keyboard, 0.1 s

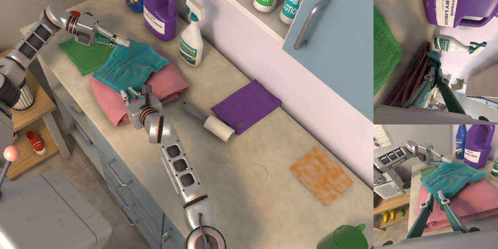R -121 944 697, -45 43 78, 87 0 50, 15. L -153 948 925, 95 28 -15, 28 -96 -5, 5. Camera 1050, 7 85 52, 100 -8 0

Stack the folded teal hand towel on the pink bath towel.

L> r6 x5
